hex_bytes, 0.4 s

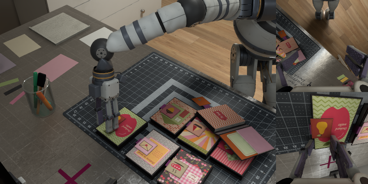R -110 737 654, -1 94 -35, 73 -24 -64, 45. L 528 472 775, 0 100 0, 100 0 5, 120. Camera 779, -1 68 73, 100 1 0

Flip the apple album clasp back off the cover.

7F07527B564F7E287AA8A800800800800800800000
